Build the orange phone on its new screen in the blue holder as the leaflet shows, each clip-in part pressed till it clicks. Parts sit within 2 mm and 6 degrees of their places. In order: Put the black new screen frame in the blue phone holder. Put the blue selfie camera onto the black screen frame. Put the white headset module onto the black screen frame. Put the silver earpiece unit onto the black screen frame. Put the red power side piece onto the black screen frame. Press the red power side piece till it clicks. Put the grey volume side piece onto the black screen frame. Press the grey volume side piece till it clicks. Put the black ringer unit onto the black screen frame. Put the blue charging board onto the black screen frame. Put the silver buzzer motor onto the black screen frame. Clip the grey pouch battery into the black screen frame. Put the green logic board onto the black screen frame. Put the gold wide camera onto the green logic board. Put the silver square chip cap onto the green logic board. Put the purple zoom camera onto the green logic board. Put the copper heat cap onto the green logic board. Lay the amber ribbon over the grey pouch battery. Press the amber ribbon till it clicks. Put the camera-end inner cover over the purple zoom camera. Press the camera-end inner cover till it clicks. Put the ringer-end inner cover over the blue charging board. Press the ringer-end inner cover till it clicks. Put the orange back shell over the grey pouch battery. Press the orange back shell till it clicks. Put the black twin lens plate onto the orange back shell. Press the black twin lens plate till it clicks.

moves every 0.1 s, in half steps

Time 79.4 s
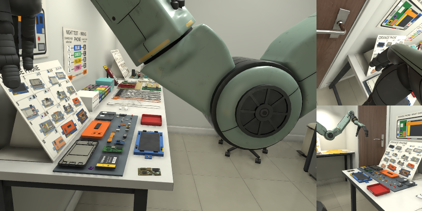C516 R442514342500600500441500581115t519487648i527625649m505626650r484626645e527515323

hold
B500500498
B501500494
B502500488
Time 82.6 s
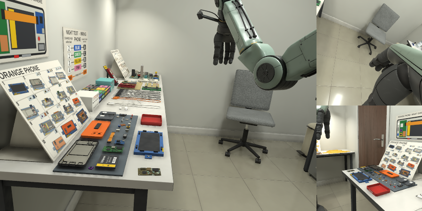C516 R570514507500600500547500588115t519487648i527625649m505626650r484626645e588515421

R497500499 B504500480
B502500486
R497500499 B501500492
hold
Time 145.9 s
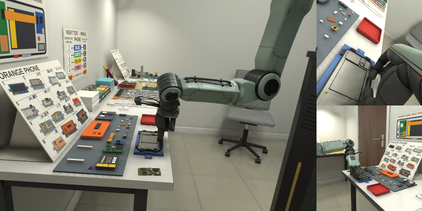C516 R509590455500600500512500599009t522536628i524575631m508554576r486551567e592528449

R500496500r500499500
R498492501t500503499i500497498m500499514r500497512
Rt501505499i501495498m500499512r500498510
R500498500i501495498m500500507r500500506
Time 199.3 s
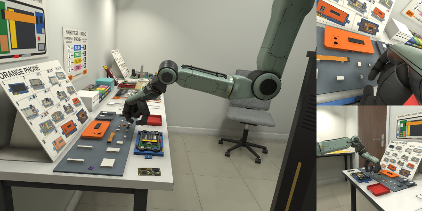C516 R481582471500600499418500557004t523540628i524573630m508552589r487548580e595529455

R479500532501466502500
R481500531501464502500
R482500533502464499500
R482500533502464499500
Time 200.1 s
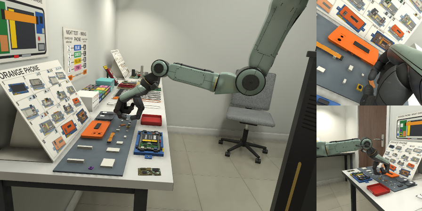C516 R473583484500600500401500510004t523540628i524573630m508552589r487548580e586527460

hold
hold
R502516495500500500500
R501534490500498500500
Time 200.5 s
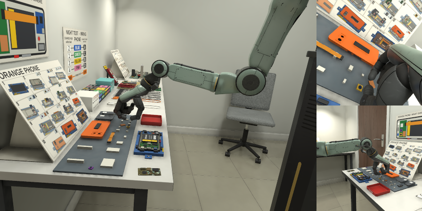C516 R473584484500600500401500510004t523540628i524573630m508552589r487548580e586527460

R501534493
R499524498
R500516500
R500510500
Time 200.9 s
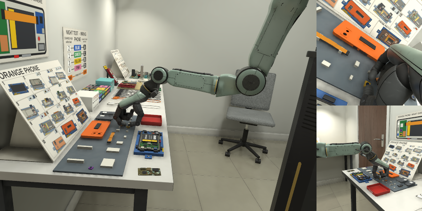C516 R473590483500600500400500509004t523540628i524573630m508552589r487548580e586527460

hold
hold
Rt500501500i500499500
Rt500505500i500495500
hold
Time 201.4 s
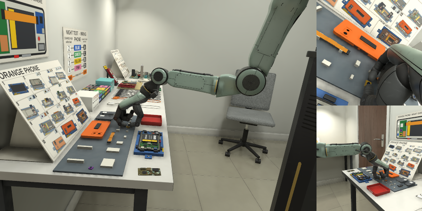C516 R473591483500600500400500509000t523542629i524571631m508552589r487548580e586527460

Ri500495500
Rt500500499i500499499
Rt500502498i501497498m500500498r500501498
Rt500504497i501496497m500500496r500500496
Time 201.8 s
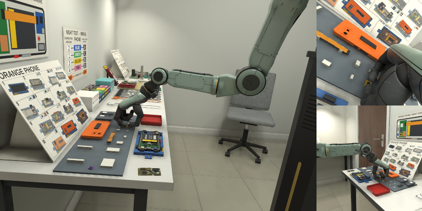C516 R473591483500600500400500509000t522542629i524570631m508552588r486549579e586527460

hold
Rm500500496r500500496
Rm500500496r500500497
Rm500500496r500500497
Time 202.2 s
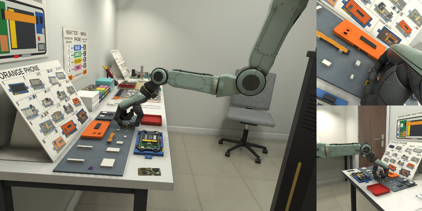C516 R473591483500600500400500509000t522542628i524570631m508552583r487548574e586527460

Rm500500496r500501497
R500494500
R502486499m500500496r500501497
R509482488
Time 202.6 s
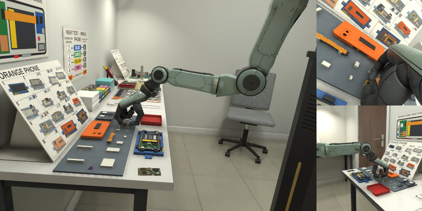C516 R473589483500600500400500509000t522542628i524570631m508552578r486550570e586527460

R519484473m500501497r500501497
R532486455
R541490438
R544494432m500501499r500501499
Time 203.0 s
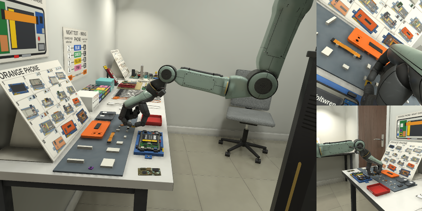C516 R481586471500600500400500509001t522542628i524570631m508553576r486551568e594529457

R546496431
R547498432
R547500432499502498500
R546502431
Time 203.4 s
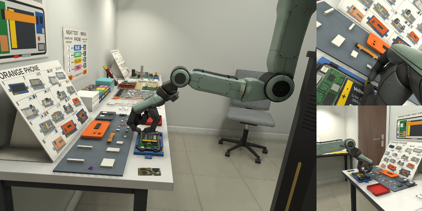C516 R491586456500600501401500511001t522542628i524570631m508554576r486551567e607530454

R544504432
R545506433
R543508437498500501500
R531510453
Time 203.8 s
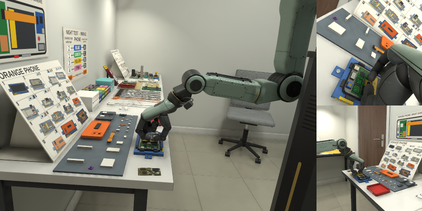C516 R501587442500600501401499511001t522542628i524570631m508554576r486551567e616529455

R520510470497502499500
R508508486
hold
hold
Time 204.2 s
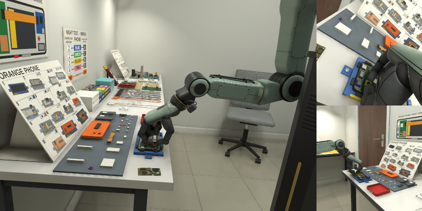C516 R503589439500600500401500512001t522542628i524570631m508554576r486551567e618529456

R500498500
hold
R500504500
R500508500
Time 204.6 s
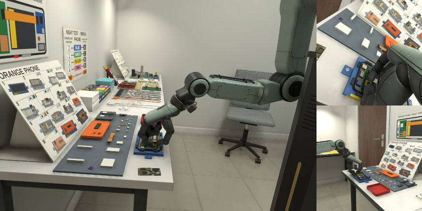C516 R503589439500600500401500512001t522542628i524570631m508554576r486551567e618529456

R500508500
R500506500
R500504500
hold
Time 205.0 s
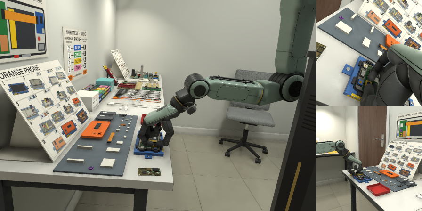C516 R503590439500600500401500512001t522542628i524570630m508554576r486551567e618529456

hold
R500498500
R502494499
R504494500
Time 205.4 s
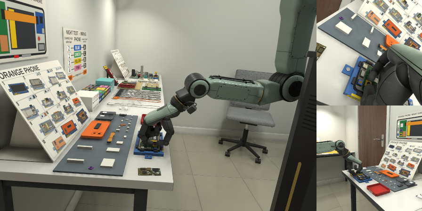C516 R503589439500600500401500512001t522542628i524570630m508554576r486551567e618529456

R507498501
R504504500
R502508499
hold
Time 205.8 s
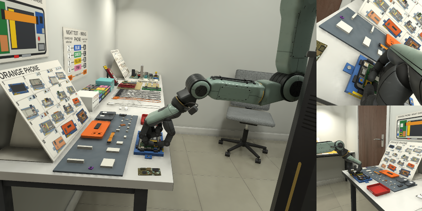C516 R504590439500600500401500512001t522542628i524570630m508554576r486551567e619529456

hold
Rt501504499i500497499
Rt500501500i500499500
R500500500t500499500i500501500
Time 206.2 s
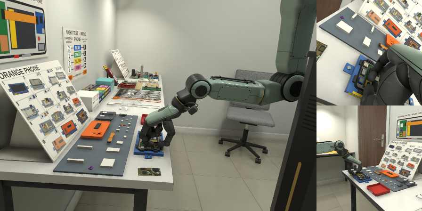C516 R504590439500600500401500512001t522542629i524570630m508554576r486551567e619529456

R500492500
R497482504t500500499i500500499
R491478521t500498500i500502500m500499505r500499504
R482478538500502500500i500503500m500499507r500499506
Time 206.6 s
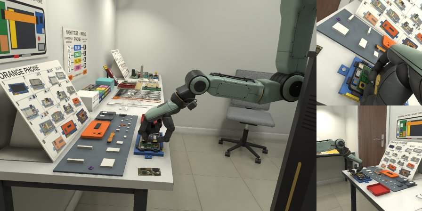C516 R502586442500600500401500512003t522541628i524571630m508553578r486551570e618529456

R476484548500514500500m500500507r500499506
R475490553502530499500m500500507r500499507
R473492554502536499500m500499506r500499506
R473494554500536500500m500499505r500499505
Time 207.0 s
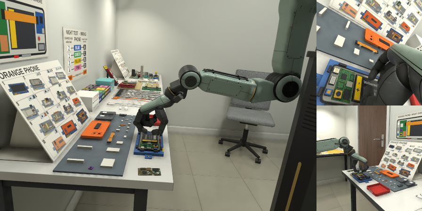C516 R497584454500600499406501533005t522539629i524573630m508553587r487549578e613529455

R476496555503536501500
R476496555503538501500m500500502
R473496554502538499500
R473498554502536499500
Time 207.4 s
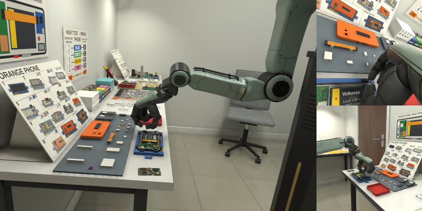C516 R491583466501600499419501558005t522539629i524573630m508552590r487549580e605530454

R473498554503536501500
R474498556503536501500
R474498556500536500500
R475498553500536500500
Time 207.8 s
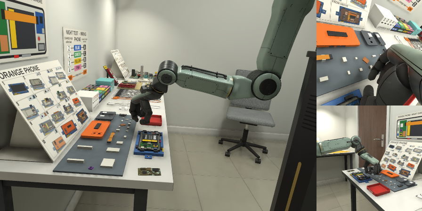C516 R485583478500600499438501578005t522539629i524573630m508552590r487549580e595529454

R475498553502536499500
R473500554502536499500
R473500554503536501500
R475500553503536501500
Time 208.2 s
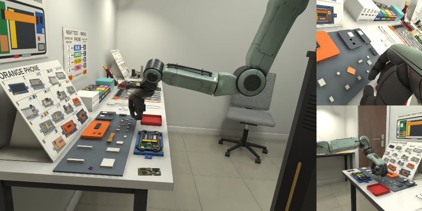C516 R479583490500600500462500592005t522539629i524573630m508552590r487549580e582527456

R476500555502536499500
R474502556502536499500
R473502554500536500500
R475502553500536500500
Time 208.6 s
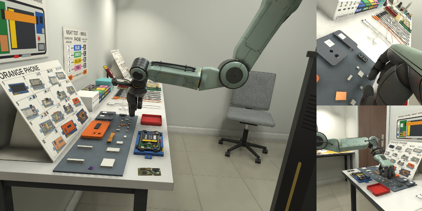C516 R474584503500600499489501599005t522539629i524573630m508552590r487549580e568522460

R478504547502536499500
R482508538502534499500
R489504522501520502500
hold
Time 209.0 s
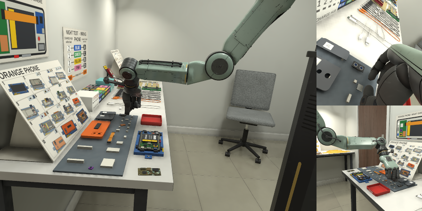C516 R470585510500600499509501600005t522539629i524573630m508552590r487549580e556516463

hold
hold
R496518497502502499500
R493536499501504497500
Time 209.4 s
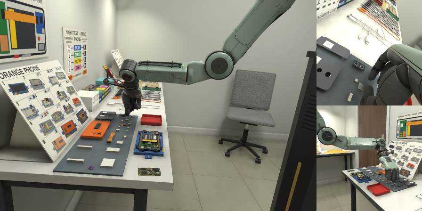C516 R470588509500600500510500599005t522539629i524573630m508552590r487549580e555515463

R494534501
R497524499
R502514499
R502508499
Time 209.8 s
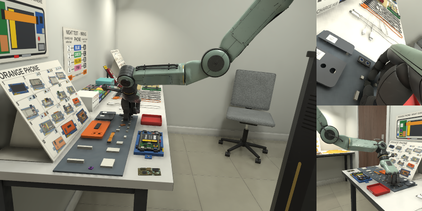C516 R470592509501600500511500599005t522539629i524573630m508552590r487549580e552514464

R500506500
hold
hold
Rt500502500i500499501
Rt500505500i500496501
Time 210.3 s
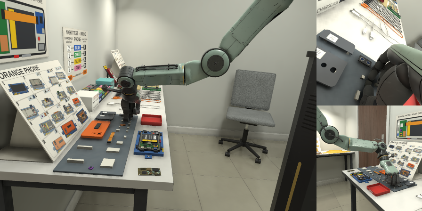C516 R469593509501600500511500599004t522540629i524573630m508552590r487549580e552513464

hold
Rt500504500i500495500
Rt500500499i500499499
Rt501502498i501497498m500500498r500500498
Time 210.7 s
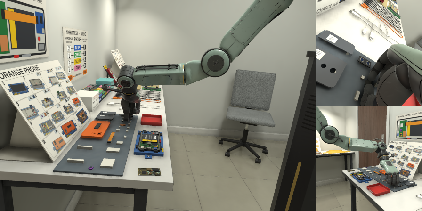C516 R469593509501600500511500599000t522542629i524571631m508552590r487549580e552513464

Rt501503497i501495497m500499496r500500496
Ri501496498
Rt500504498m500500496r500500497
R500500500m500500496r500500497
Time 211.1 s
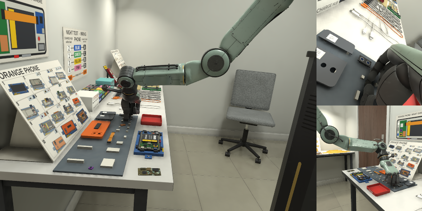C516 R470593509501600500511500599000t522542628i525571630m508552585r487549576e552514464

Rm500500496r500500497
Rm500500496r500501497
R500494500m500500496r500501497
R501486497
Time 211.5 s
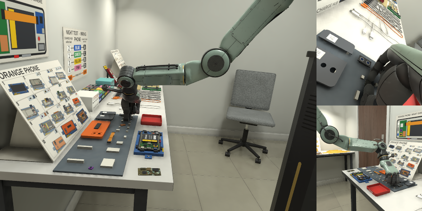C516 R470592509501600500511500599001t522542628i525571630m508552580r487550572e552514464

R505482488m500501497r500501497
R510480474500498500500
R515482457500484500500
R519488448500470500500m500501498r500501498
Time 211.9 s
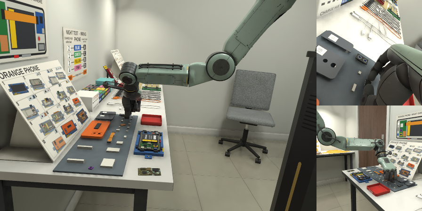C516 R471588504500600500505500600001t522542628i525571630m508553577r486551569e558517461

R520492445500464500500
R520494445500462500500
R522496444498462501500
R521496443498464501500
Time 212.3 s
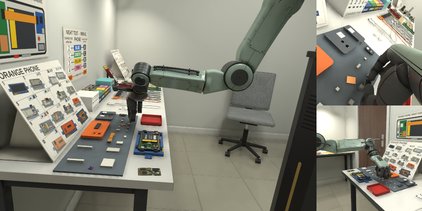C516 R476587491500600500477500597002t522542628i525571630m508554575r486552567e573524456

R519496444500464500500
R519498444500462500500
R521500443497462499500
R522500444497464499500
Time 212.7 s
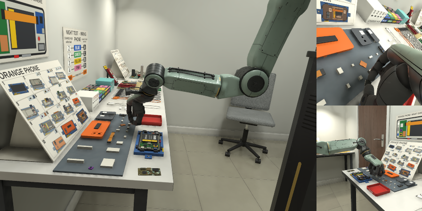C516 R480586478500600500450500587002t522542628i525571630m508554575r486552567e585527454

R520500445500464500500
R520500445500464500500
R521500443498464501500
R519500444498464501500
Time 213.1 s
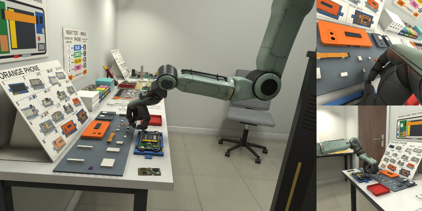C516 R485586466500600501428500569002t522542628i525571630m508554575r486552567e596529453

R519502444498462501500
R522502444497462499500
R522504444497464499500
R519504444498464501500
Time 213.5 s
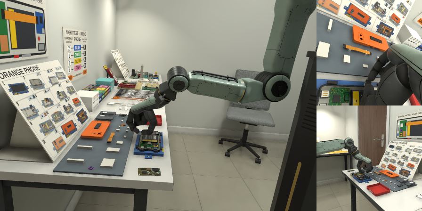C516 R489586453500600500411500546002t522542628i525571630m508554575r486552567e604530454

R519506444500464500500
R518506446499464498500
R517510456497462499500
R511510471498466501500
